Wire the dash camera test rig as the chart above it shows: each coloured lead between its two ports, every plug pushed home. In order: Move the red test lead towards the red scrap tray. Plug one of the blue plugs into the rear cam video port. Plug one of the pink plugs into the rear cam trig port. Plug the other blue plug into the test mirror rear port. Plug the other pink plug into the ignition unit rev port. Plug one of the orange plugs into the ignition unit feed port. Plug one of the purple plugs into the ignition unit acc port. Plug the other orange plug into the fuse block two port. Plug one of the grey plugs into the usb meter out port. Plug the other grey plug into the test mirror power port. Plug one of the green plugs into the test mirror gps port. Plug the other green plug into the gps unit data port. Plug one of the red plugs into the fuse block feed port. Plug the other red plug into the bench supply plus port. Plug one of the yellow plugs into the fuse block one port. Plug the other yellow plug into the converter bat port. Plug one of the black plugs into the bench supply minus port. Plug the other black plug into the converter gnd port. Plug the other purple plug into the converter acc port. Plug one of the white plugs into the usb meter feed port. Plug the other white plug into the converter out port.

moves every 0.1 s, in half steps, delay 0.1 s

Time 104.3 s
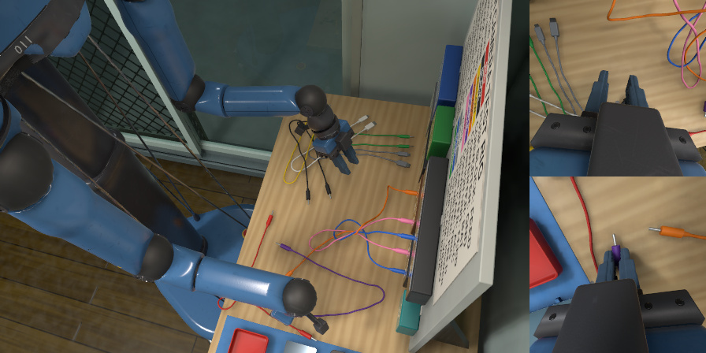C561 R464788309473595514549500587022e404713320 L515762391537588470436500423028e416715429

hold
hold
hold
R499478503500500500507 L484484504500508500500
R501456511501500502500 L464464509500514500500
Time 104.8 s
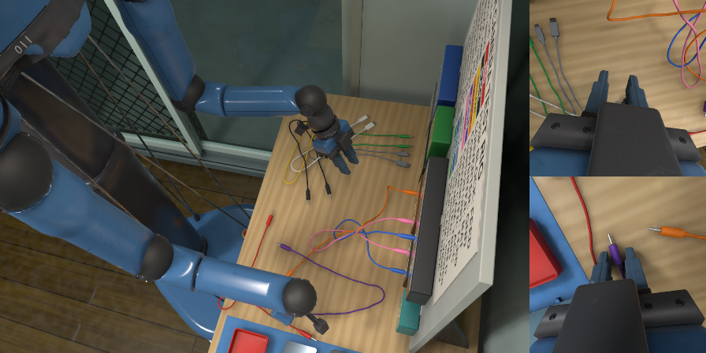C561 R464788310473595514549500587023e404713321 L514761391537588469436500423028e415715429

R505450545503502505500 L443442516500522500500
R508454581505504509500 L427426520500528500500
R511468609507504510500 L421420521500530500500
R514484619508504512500 L422424520498530501500
R512498615511504517500 L432434517498528501500
